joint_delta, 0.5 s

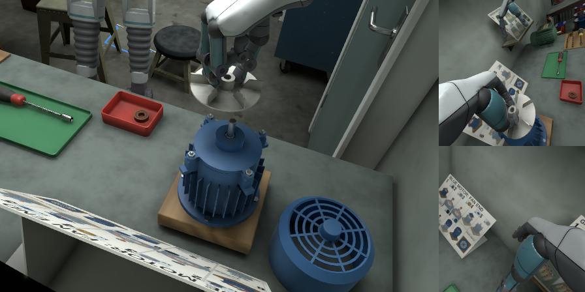R joints 84 37 -62 115 47 -97 64, 682 -70 365, 0 0 -100, 100 0 0, 119, tips 21 -14 152, 30 130 154, 6 130 155. L joints 115 72 -109 101 116 -51 -41, 648 366 288, -1 -1 -100, -51 86 0, 8, tips 21 -38 153, 24 -77 154, 9 -56 79. Torso joints 540. Base. Camera 1102 328 621, -68 6 -73, -4 99 12

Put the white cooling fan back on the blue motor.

R503501502503501498501500i500500500m500500500 L478466503434511518483492t502484495i502516495m500501501 T499 B500500500
